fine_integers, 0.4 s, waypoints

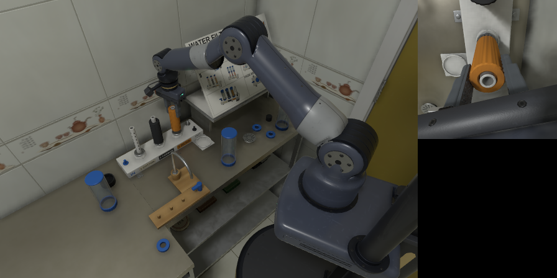R 667 -116 941, 1 0 -100, 99 -14 1, 39. Base. Camera 141 544 1614, 35 -62 -71, -89 -46 -3
66657,-11569,94141,23659,20549,36,3858,0,0,0

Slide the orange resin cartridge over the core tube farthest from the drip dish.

66587,-11514,92698,23651,20530,69,3024,5,2,0
